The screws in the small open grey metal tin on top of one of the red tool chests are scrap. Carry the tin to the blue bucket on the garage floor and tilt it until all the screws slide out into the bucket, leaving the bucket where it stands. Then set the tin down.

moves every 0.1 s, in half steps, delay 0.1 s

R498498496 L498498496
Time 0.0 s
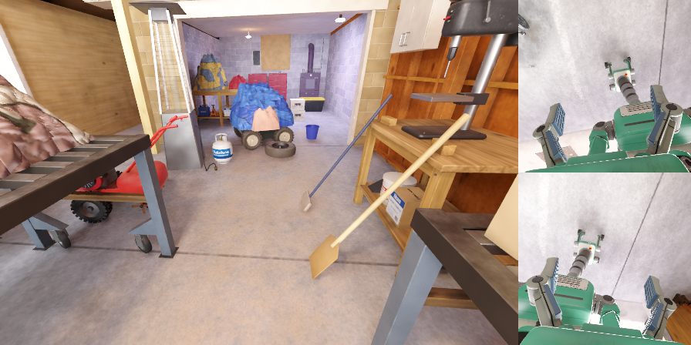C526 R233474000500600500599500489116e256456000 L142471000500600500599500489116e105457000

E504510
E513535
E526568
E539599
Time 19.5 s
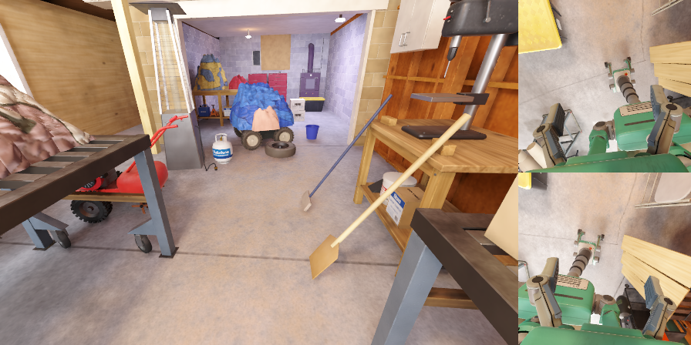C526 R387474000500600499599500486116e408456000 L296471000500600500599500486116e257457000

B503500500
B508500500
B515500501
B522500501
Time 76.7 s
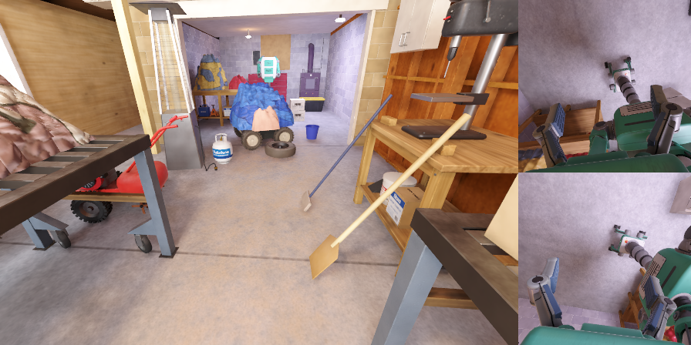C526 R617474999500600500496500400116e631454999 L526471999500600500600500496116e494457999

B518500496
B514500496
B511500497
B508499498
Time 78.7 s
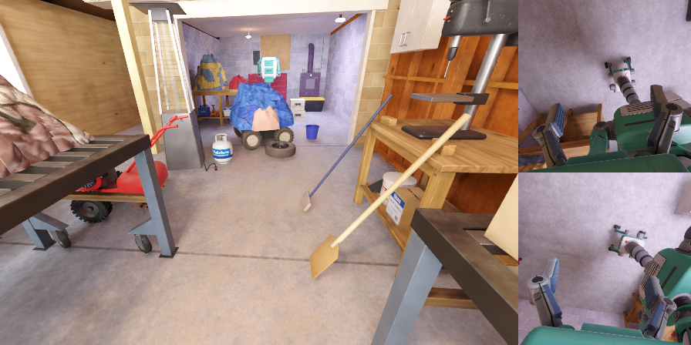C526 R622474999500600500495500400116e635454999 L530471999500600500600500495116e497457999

B535494501
B538494501
R502498498 B541493502
B544493501
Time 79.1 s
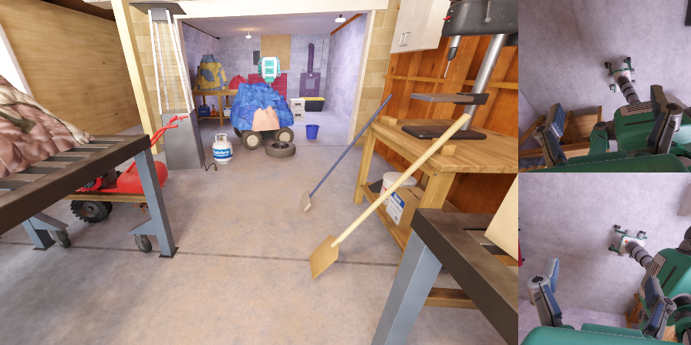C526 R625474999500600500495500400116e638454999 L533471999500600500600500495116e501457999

B547492501
B550492501
B553492502
B556491502
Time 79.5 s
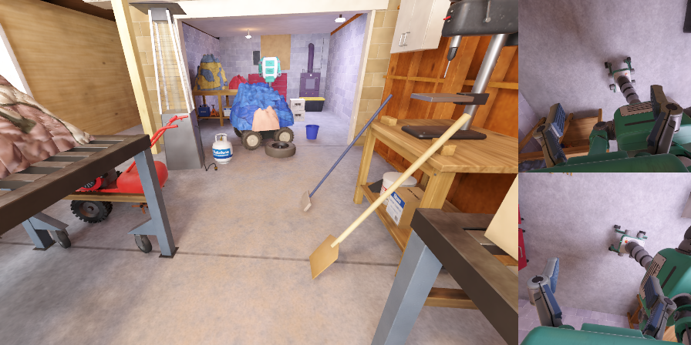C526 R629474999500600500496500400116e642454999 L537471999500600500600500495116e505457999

B558491502
B560490502
B562490502
B564489502
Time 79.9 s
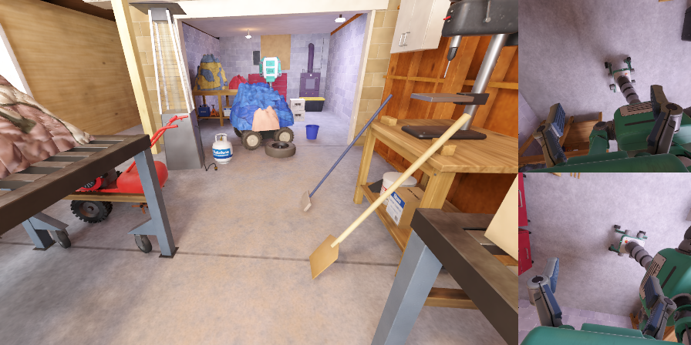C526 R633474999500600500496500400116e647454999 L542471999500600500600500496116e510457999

B566489501
B568489501
B569489502
B571489503
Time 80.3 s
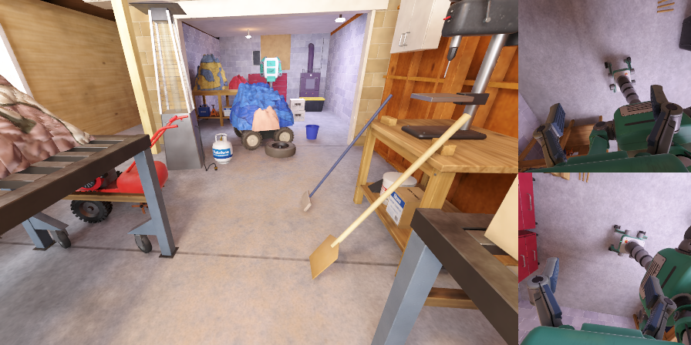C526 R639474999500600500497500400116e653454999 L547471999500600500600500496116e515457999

B572489502
B572488502
B574488502
B574488502
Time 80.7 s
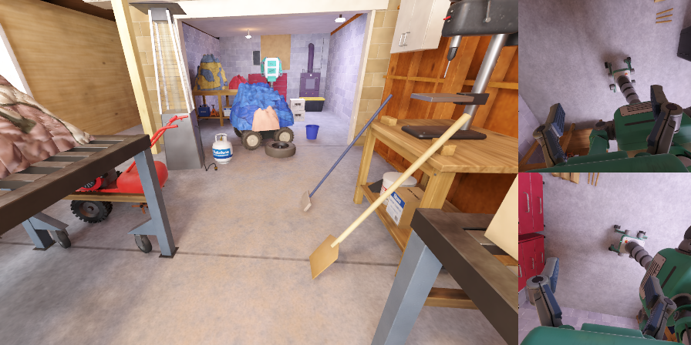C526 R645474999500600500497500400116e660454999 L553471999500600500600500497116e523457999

B575488502
B575488502
B575488502
B576488502
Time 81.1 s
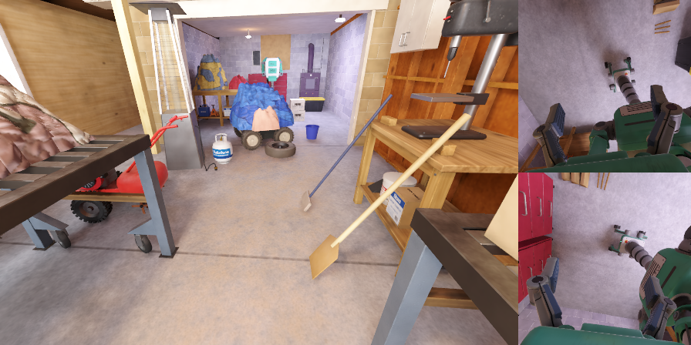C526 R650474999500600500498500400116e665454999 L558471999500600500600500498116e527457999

B576488502
B575488502
B573488503
B573488503
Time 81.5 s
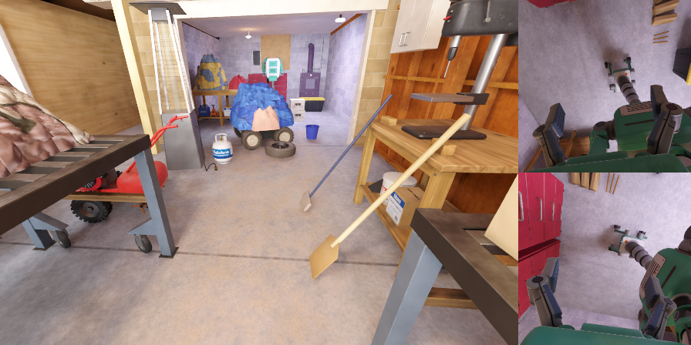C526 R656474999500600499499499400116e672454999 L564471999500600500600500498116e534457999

B573488502
B571488502
B569489502
B569489502
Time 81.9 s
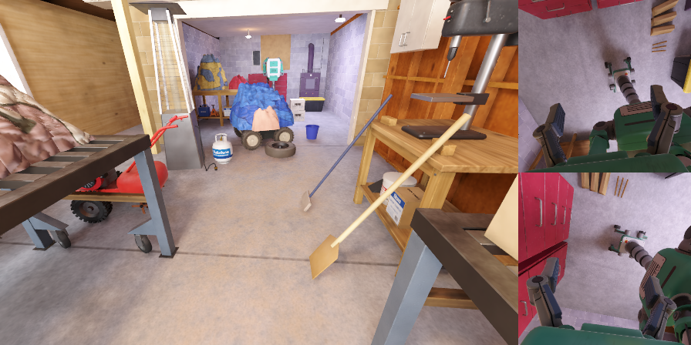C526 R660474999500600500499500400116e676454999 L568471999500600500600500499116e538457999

B568489502
B565489502
B563490501
B561490501
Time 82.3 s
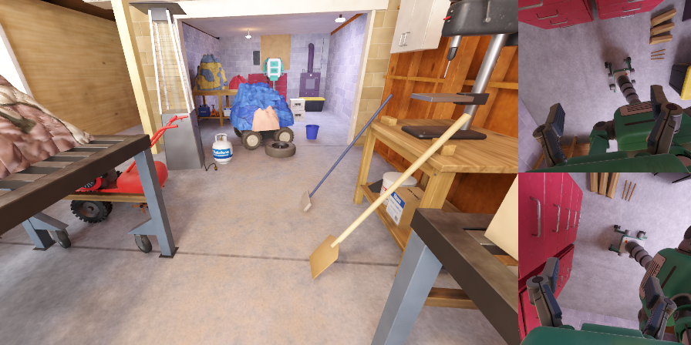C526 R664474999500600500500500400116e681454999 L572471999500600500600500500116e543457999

B559491502
B557491502
B554491501
B551491501
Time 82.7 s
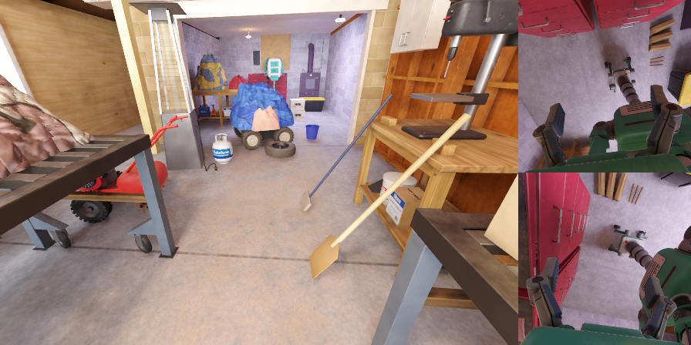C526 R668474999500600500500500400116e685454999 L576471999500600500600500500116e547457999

B549492502
B545493502
B543493501
B539494501
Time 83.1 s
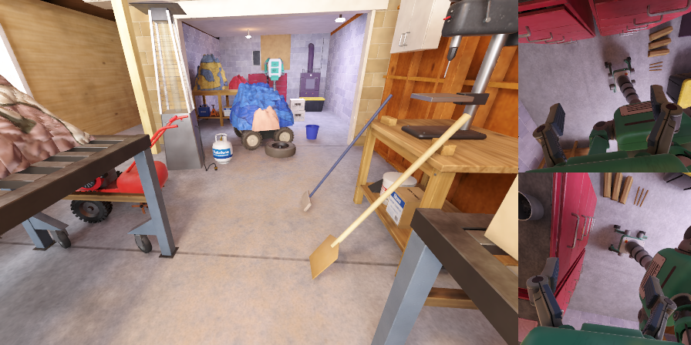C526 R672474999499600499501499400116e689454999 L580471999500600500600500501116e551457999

B537494501
B533495501
B530495501
B526496501
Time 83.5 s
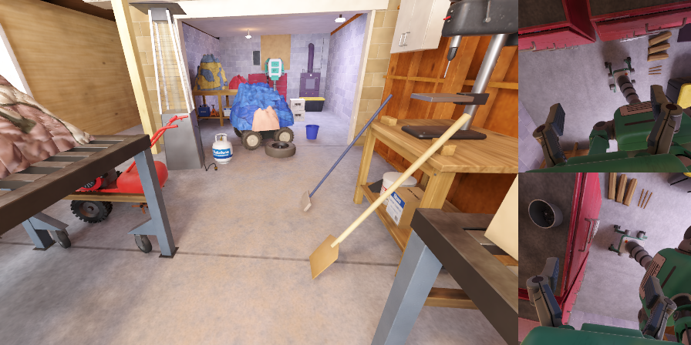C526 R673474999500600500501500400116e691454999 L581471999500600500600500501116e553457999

B523496501
B519497500
B516497500
B512498500
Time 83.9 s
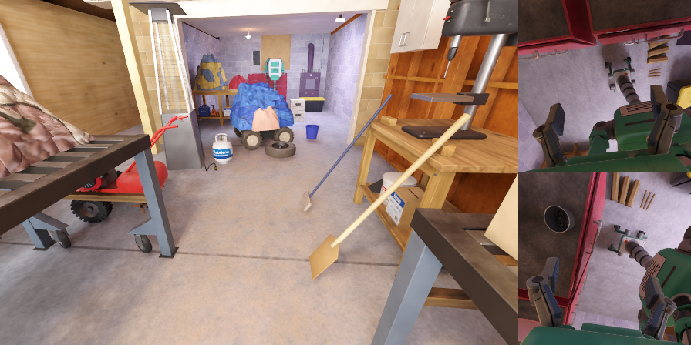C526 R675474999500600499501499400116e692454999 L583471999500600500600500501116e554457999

B508499500
B504499500
hold
hold
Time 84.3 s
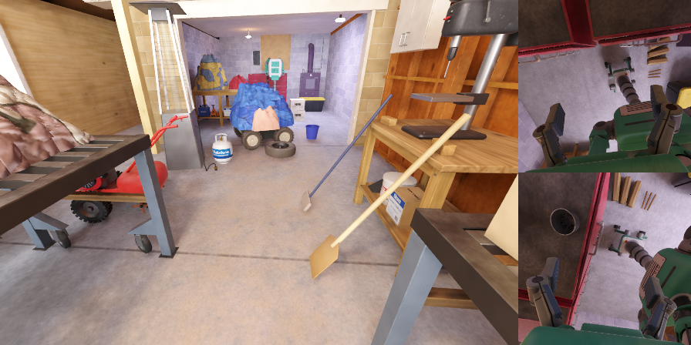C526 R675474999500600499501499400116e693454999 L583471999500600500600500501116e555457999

hold
hold
hold
R502502500502504502500
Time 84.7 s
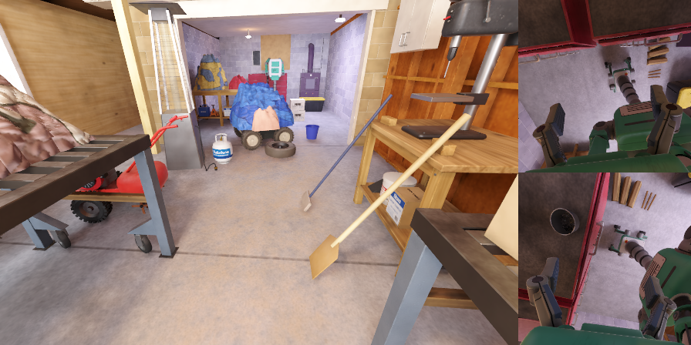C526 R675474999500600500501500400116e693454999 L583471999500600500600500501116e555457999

R504510504504508504500
R510520510508514508500
R514530518512520512500
R520542528516528516500e566494489
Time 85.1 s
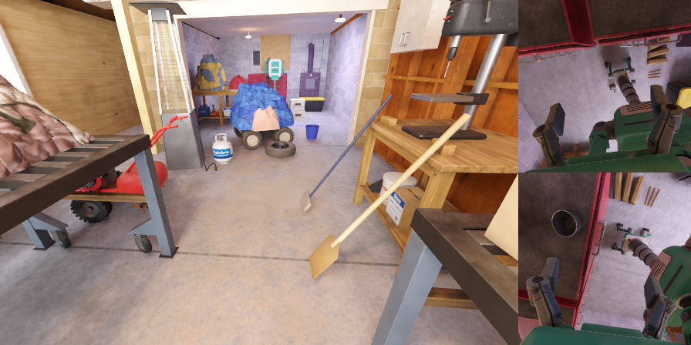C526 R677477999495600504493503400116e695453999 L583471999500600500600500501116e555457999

R522554536520536520500e612498497
R528564542522540528500e628508499
R530570546522544534500e618516499
R528570548520546538500e604522501
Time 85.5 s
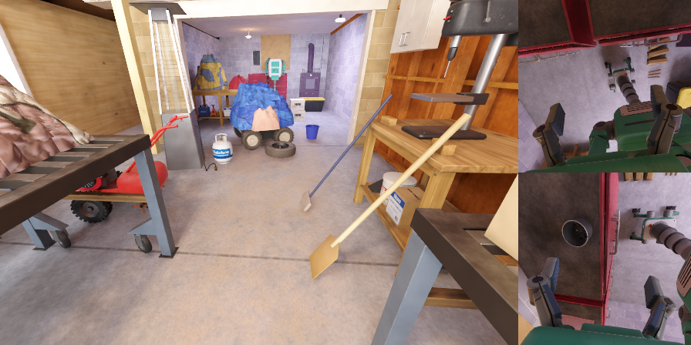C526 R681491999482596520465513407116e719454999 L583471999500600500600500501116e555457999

R526570546520544538500e588524501
R524564542516540538500e568522501
R522558538512534536500e550518502
R516546530510528530500e536516506
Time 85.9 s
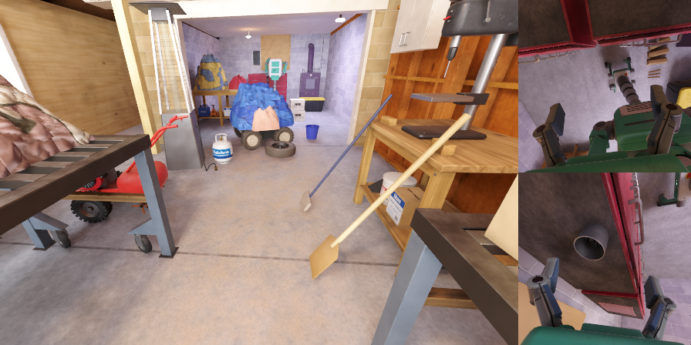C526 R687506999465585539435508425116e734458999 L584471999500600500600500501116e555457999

R512536524508522522500
R506522514506514516500
R502510508504508510500
R500502502
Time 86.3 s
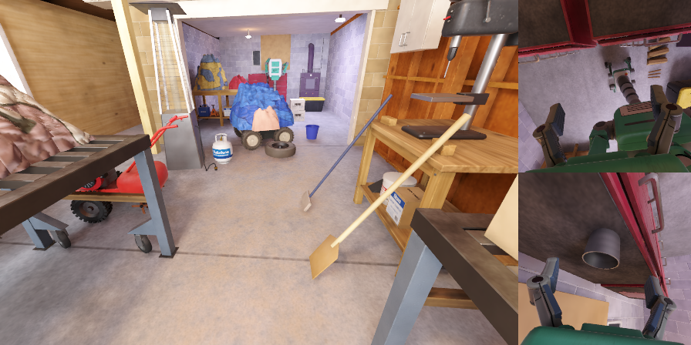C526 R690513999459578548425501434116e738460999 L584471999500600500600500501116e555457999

hold
hold
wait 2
R496496498
R494496498
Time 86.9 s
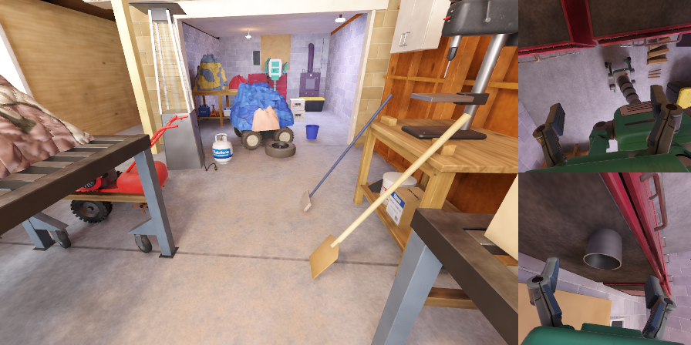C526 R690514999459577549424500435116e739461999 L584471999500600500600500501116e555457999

hold
hold
hold
R496502500
R492510504
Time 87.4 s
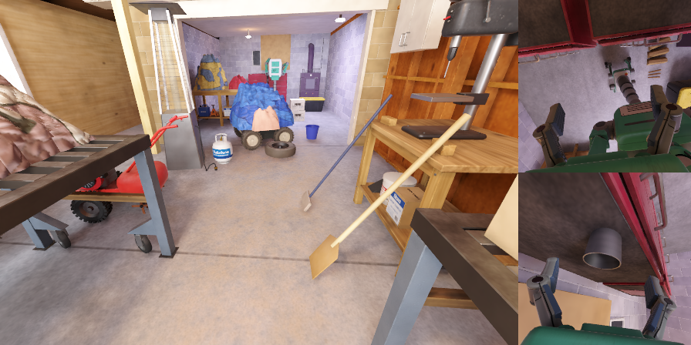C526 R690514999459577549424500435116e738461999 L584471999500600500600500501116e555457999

R486520512
R482528520
R480536524
R478540524500500502500
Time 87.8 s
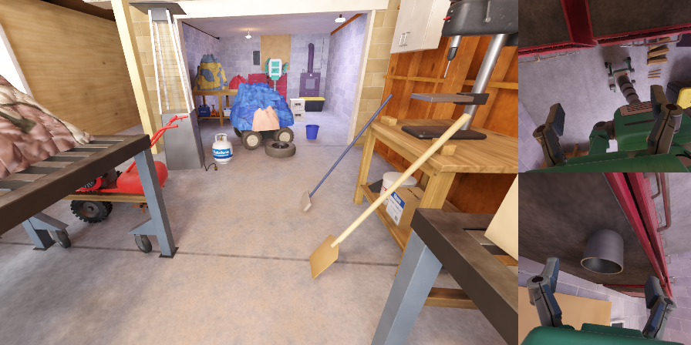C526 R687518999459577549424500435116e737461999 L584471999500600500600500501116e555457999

R478538522
R480532520
R484522514
R490512506
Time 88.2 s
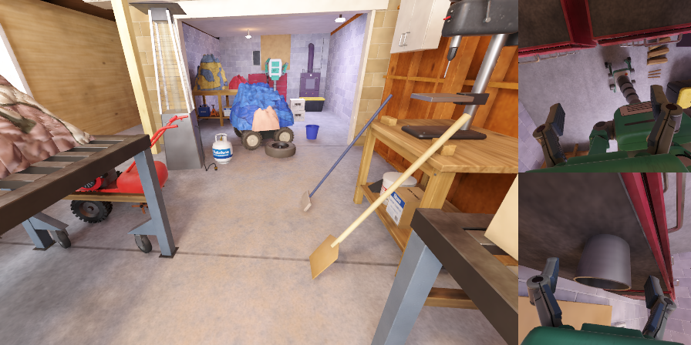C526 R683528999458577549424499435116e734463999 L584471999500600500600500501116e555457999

R496502500
R498498498
R498496498500500500460
R498496498500500500460
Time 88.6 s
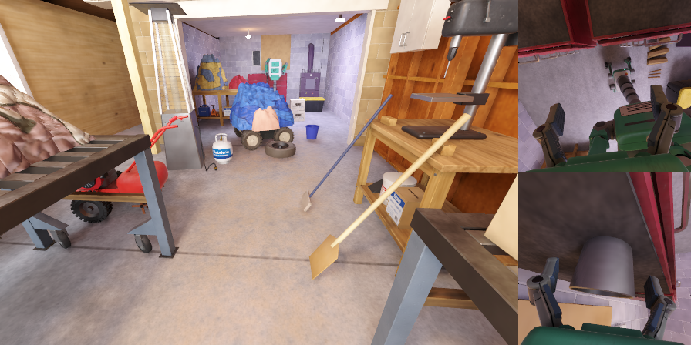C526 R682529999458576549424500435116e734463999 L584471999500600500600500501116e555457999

R498496498500500500460
R498496496500500500461
hold
hold
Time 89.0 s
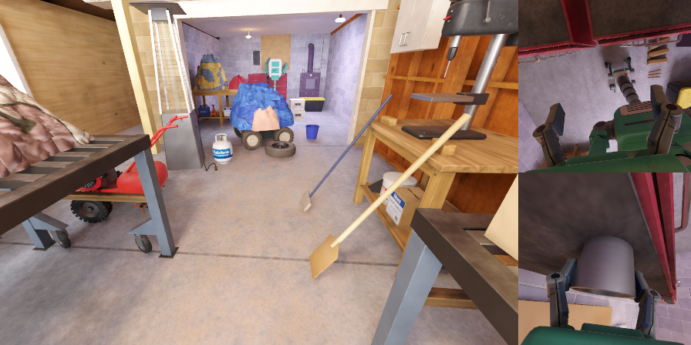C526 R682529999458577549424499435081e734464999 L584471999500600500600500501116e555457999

hold
hold
hold
R498490496
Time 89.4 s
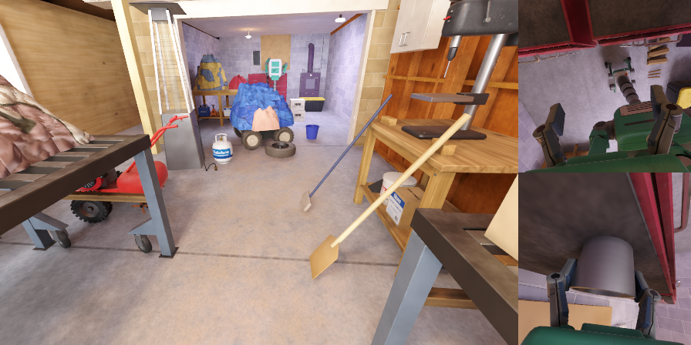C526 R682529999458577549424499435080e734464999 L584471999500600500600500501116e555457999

R498480492e502500500
R496464486e502496490
R496450480e498492482
R494440474e494488474
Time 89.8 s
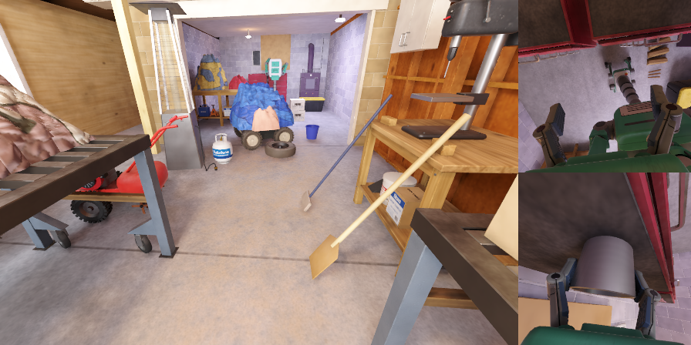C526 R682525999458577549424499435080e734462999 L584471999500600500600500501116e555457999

R492438466e494486470
R492456458e500486466
R492480452e504490466
R492494460500498500500
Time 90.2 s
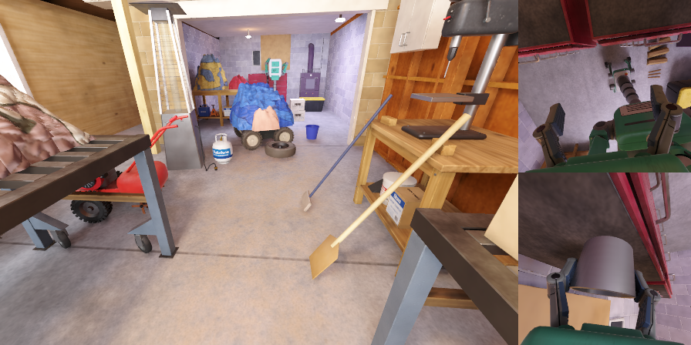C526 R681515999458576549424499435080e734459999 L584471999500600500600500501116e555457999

R494496474
hold
hold
R498496498
